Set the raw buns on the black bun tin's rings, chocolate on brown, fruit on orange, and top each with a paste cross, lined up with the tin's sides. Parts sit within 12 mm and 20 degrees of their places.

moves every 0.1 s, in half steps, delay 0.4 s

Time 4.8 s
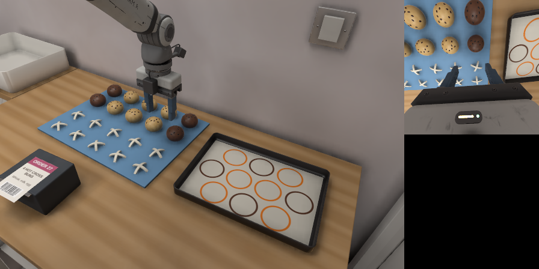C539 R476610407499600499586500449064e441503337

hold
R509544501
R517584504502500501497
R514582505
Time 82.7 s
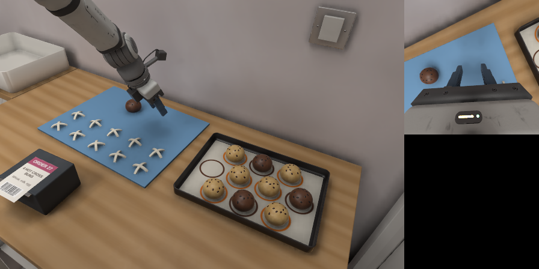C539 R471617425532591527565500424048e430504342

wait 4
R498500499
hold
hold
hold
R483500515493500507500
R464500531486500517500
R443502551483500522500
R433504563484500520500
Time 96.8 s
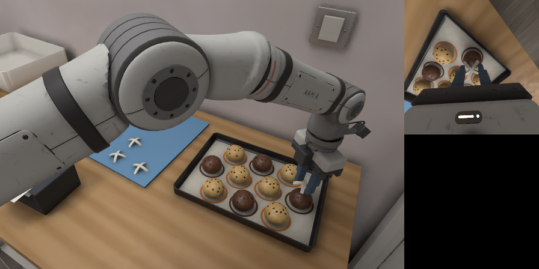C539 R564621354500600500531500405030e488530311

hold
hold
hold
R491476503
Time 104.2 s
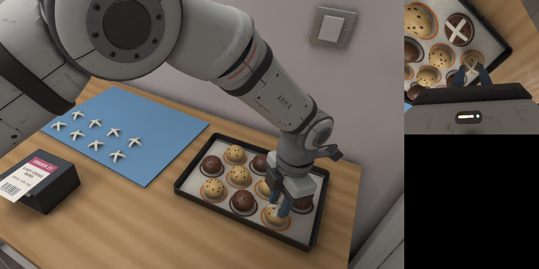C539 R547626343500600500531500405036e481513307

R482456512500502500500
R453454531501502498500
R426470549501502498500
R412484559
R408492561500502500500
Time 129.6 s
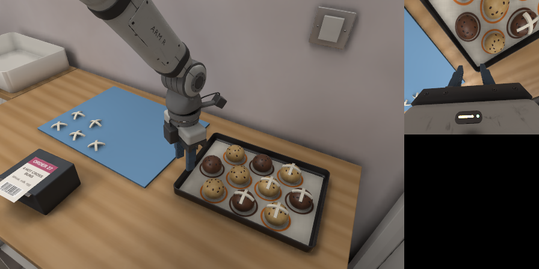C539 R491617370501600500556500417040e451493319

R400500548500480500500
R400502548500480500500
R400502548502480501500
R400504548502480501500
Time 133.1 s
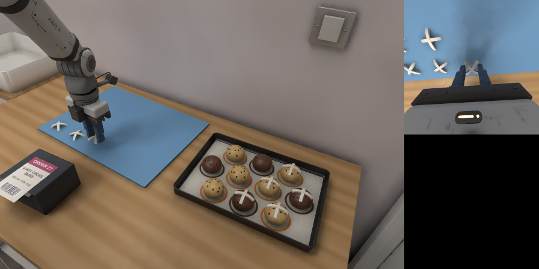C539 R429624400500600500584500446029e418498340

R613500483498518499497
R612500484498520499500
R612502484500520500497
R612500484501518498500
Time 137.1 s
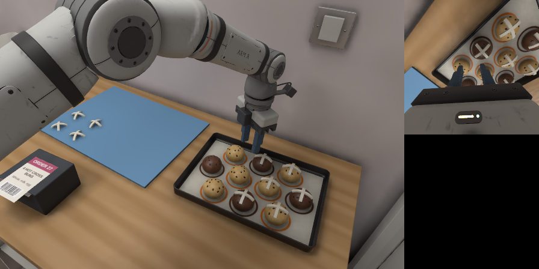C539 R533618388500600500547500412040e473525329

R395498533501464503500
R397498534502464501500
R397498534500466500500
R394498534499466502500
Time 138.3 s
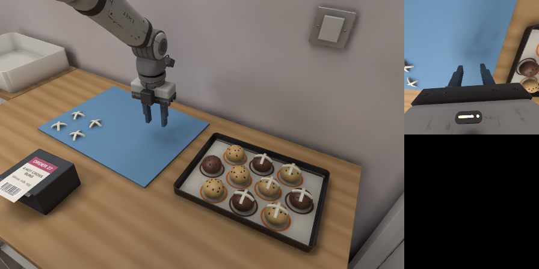C539 R468618410500600500595500469040e439506340

R397504534500466500500
R397512534500466500500
R403524533502466501500
R420538525502470501500
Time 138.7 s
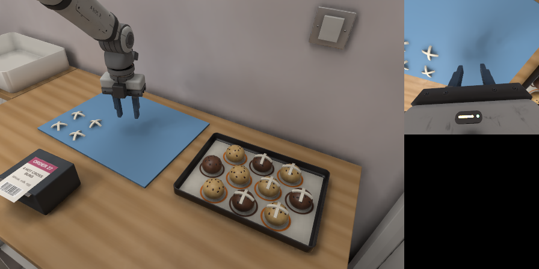C539 R446618417500600500600500494040e428506344

R442542518499478502500
R467530509499488502500
hold
hold
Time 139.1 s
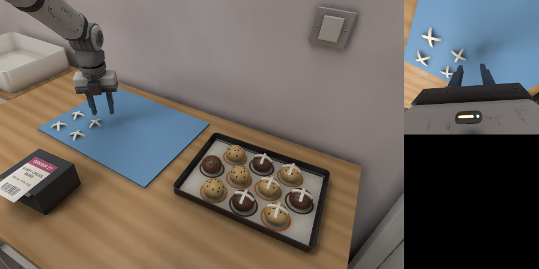C539 R425621424500600500598500519040e417509348

hold
R493518503
R489536505500500500497
R491536503
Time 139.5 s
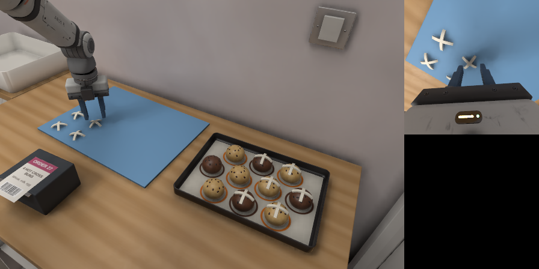C539 R419626426500600500596500526040e413513352

R497522501
R501508498501500498497
hold
R500500500500500500497
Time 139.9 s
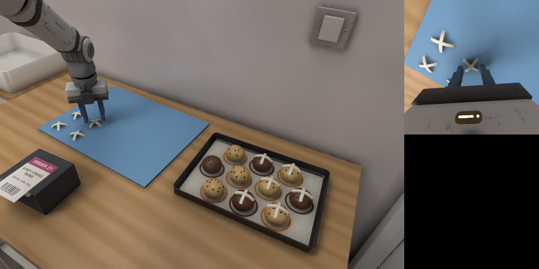C539 R418631426500600500596500526038e413515353

hold
R500500500500500500497
hold
hold
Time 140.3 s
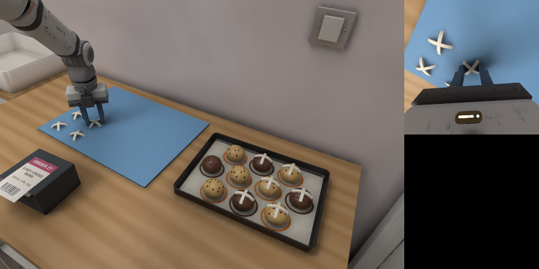C539 R418633426500600500596500526031e413517354

R500500500500500500497
R500496500
R500484500500500500497
R504466498502502501500
R521440490502516501497
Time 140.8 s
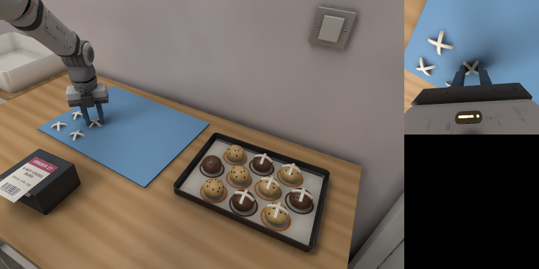C539 R418633426500600500596500526030e413517354

R543422479500530500500
R570434465500538500497
R589462454500540500500
R601488450497540501497
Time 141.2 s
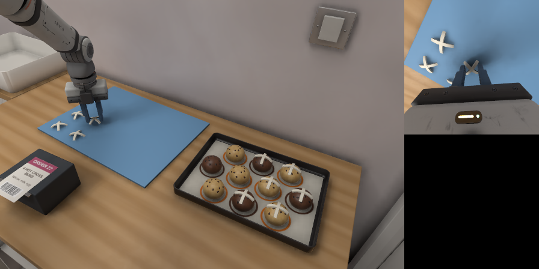C539 R419628426500600501597500525029e413515353

R604496450498540499500
R603500449500540500497
R603498449500540500500
R604500450500540500500
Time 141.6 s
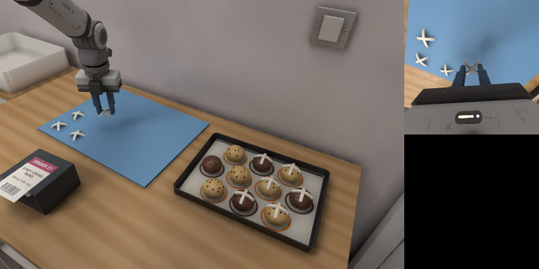C539 R434617418500600501600500498028e419505345

R604500450498540499497
R603498449498540499500
R603498449501538498500
R604500450501538498497
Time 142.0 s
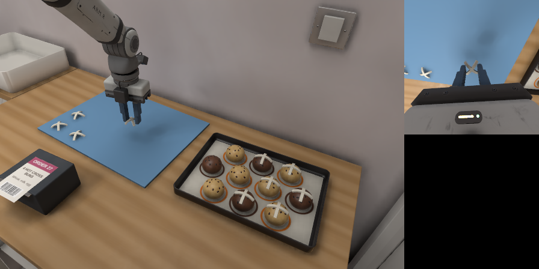C539 R456617408499600500595501469027e430502340

R604500450500540500500
R603500449498540499500
R603500449498540499500
R603500449500540500497
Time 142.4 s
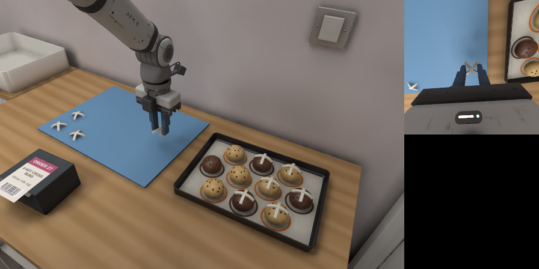C539 R477617397500600501583500444026e441501334

R604500450500540500500
R604502450498540499500
R601504450498538499500
R588506456501532498500
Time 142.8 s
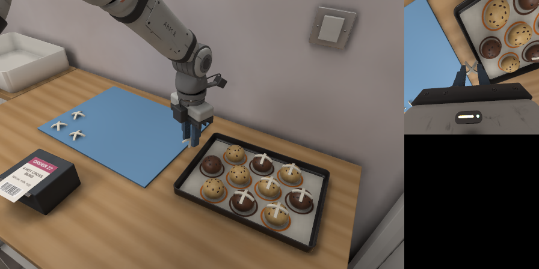C539 R499617387500600500563500422025e453502329

R572508465501526498500
R541504479501514498497
R516502491
R500500500498500499500
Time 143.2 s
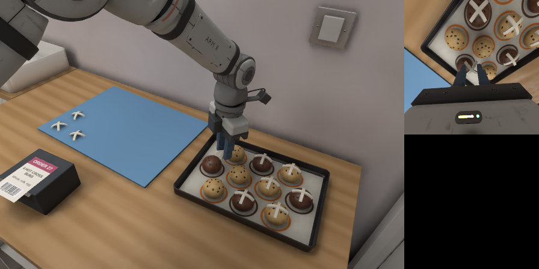C539 R520617376500600500539500408025e464507324

hold
hold
hold
hold
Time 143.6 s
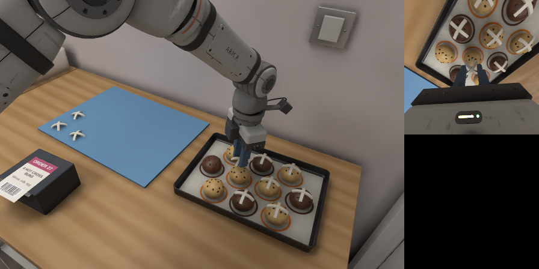C539 R528618373500600501531501405025e469510321

R505522496
R511542495
R509540497
R503522499500500500515
R498508499
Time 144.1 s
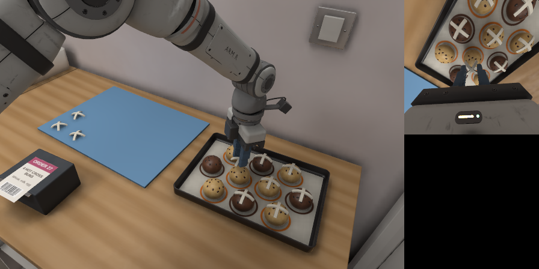C539 R528618373500600500530500405025e469510321

hold
hold
hold
R500500500
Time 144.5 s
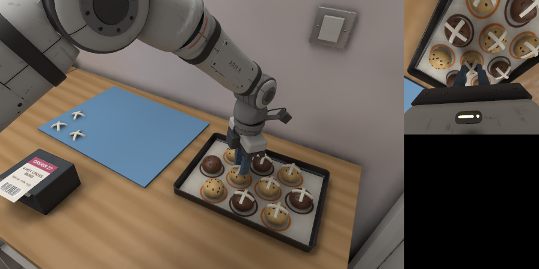C539 R529625372500600500531500405025e471514322

hold
hold
hold
hold
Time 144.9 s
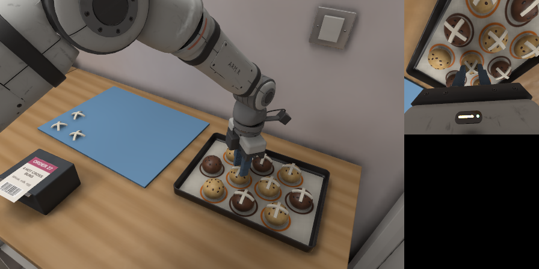C539 R529626372500600500531500405032e471515322

R492476502
R478456507500496500500
R446454519500492500500
R413470528500490500500
R395484533500490500500
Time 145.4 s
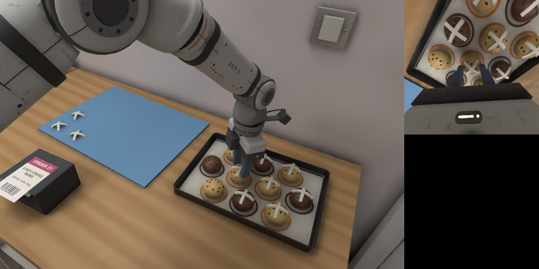C539 R529626372500600500531500405040e472515322

R391492532500490500500
R393498533502492501500
R391500535502490501500
R391500535499490502500
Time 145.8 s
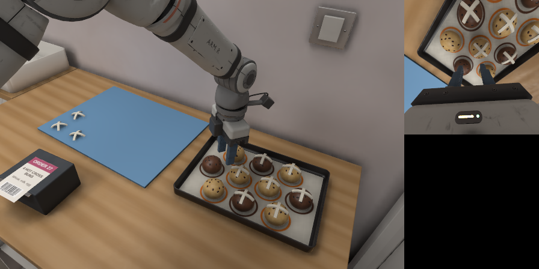C539 R516618377501600500536500407040e464507323

R391498535499490502500
R393500533500490500500
R393500533500490500500
R393500533500490500500
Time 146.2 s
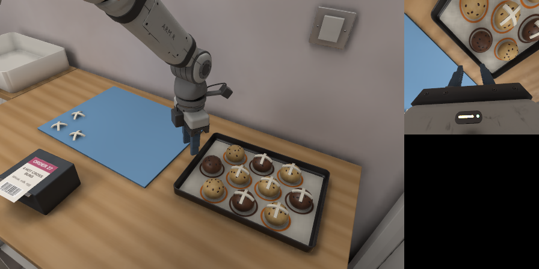C539 R493617384501600500542500409040e453500326

R393498536502490501500
R391498535501490503500
R393498533499490502500
R393500533500490500500
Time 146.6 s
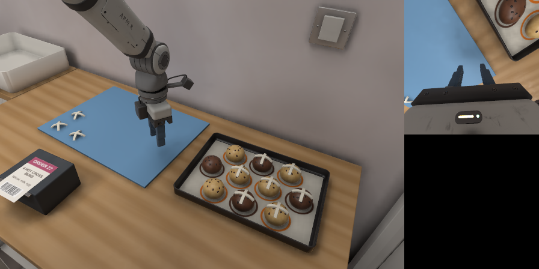C539 R471618391501600500548499413040e441496330

R391500535500490500500
R393502533502490501500
R393504533502490501500
R394514534500490500500
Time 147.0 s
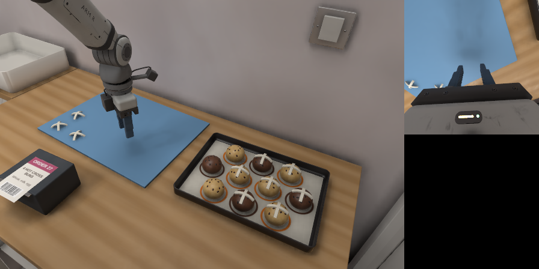C539 R448617398500600500555499416040e429495334

R400524533499490502500
R417540526499492502500
R440544520502494501500
R467530509
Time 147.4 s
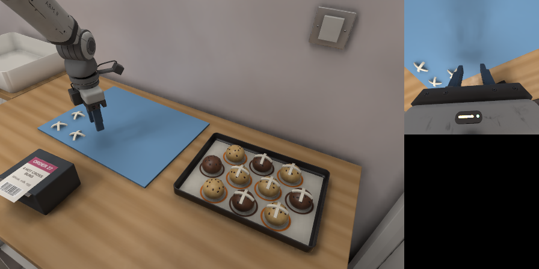C539 R426618405501600500561500420040e418496338

hold
hold
hold
R494520501
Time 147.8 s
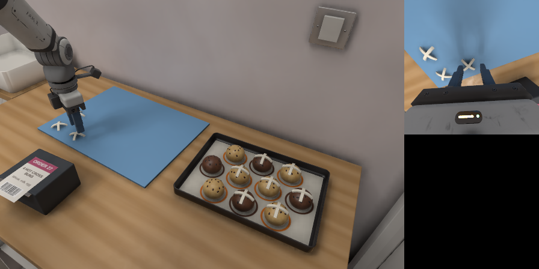C539 R410626411500600500565500424040e409502344

R492536502500500500497
R492536502
R497522501500500500497
R501510498
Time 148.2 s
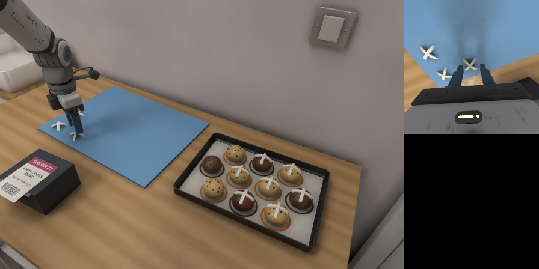C539 R410626411500600500565500424040e408503345

R501502498500500500497
R500500500
R500500500500500500497
hold
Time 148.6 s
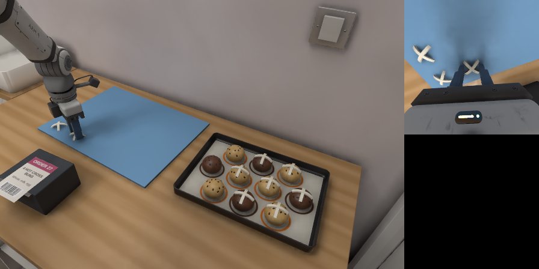C539 R408633411500600500565500424034e407507348

R500500500500500500497
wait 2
R500498500
R500484500500500500497
R504466498
R521436487500506500500
R543420479500510500500
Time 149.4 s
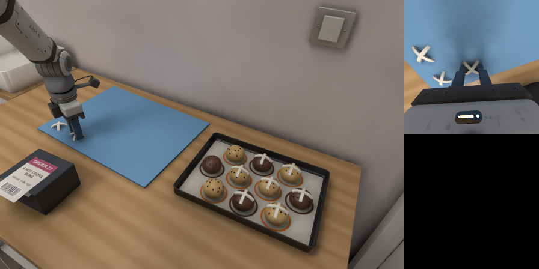C539 R408633411500600500565500424030e407507348

R572434465500510500500
R594464455500510500500
R604486450500512500500
R608494448500512500500
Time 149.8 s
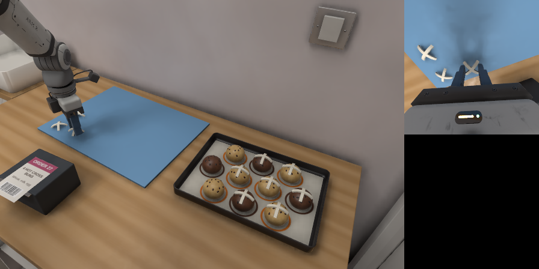C539 R410626410500600500564500423030e408502344

R606498447498512499500
R606500447498512499497
R605500448500512500500
R608500448500510500500
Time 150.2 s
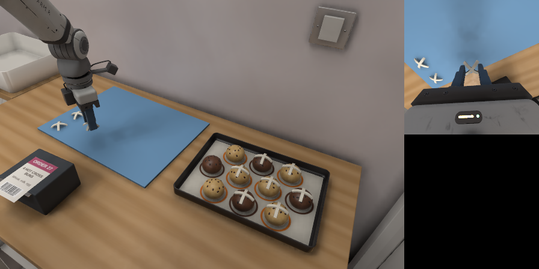C539 R428617402500600501557501418030e417494336

R608500448500510500497
R608500448498512499500
R605498448498512499497
R605500448498512499500
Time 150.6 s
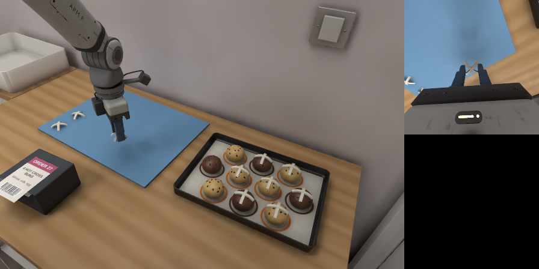C539 R450617391500600500550500413029e429491330

R606500447500512500497
R606500447501510498500
R608500448501510498497
R604504450498510499500
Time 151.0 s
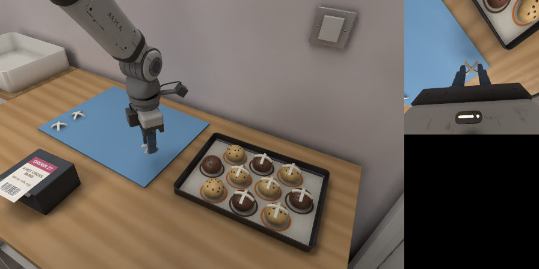C539 R473617380500600500543500410028e440491325

R594508455498510499500
R574508463498508499497
R542506478
hold
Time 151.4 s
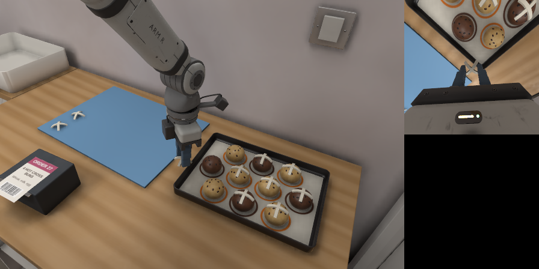C539 R495617369500600501536501407027e452493319

R500500500501500498497
hold
hold
R505522496
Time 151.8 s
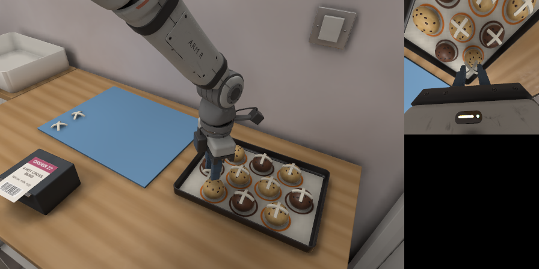C539 R510618361500600500531500405026e460497315

R508542496500500500497
R506542495
R501524498500500500515
R498508499
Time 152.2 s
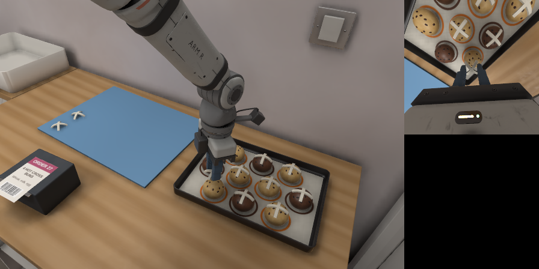C539 R510618361500600500531500405026e460497315

hold
hold
hold
hold
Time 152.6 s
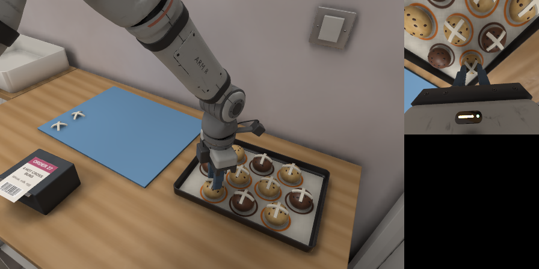C539 R512626360500600500530500405027e463501317

R494478505
R482458512500498500500
R454456532500494500500
R426470549500494500500
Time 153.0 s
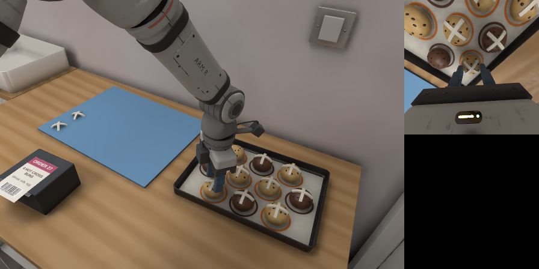C539 R512626360500600500530500405040e464501317

R412486561500492500500
R408494563500492500500
R408498561499492502500
R410500562500494500500
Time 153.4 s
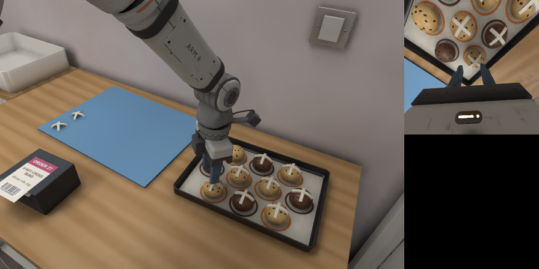C539 R507619363500600500532500405040e459497317

R410500562500494500500
R410500562502492501500
R410498562502492501500
R410500562500492500500
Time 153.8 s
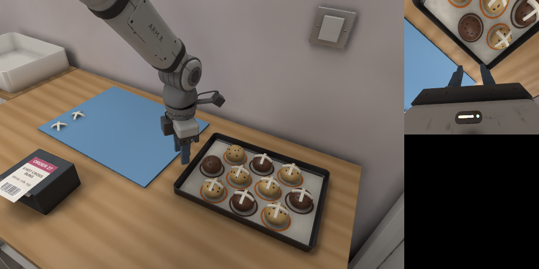C539 R489618376500600500537500407040e449495323

R410500562500492500500
R410500562502492501500
R410498562502494501500
R408500561499494502500
